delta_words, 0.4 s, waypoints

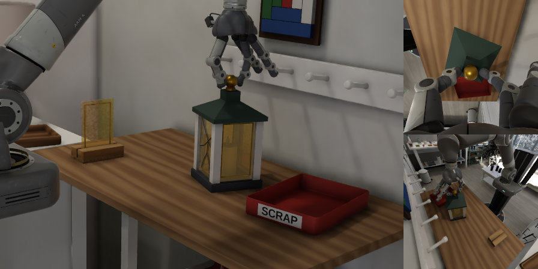R 88 281 1668, 0 100 0, 78 0 63, 39, tips 0 -32 176, 30 124 157, 0 30 178, -30 123 158. Camera 561, 1 25 97, 100 -4 0

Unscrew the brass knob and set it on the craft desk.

R left 1 up 1 near 1 cw 46 open 1t500500500i500500500m500500500r500502498
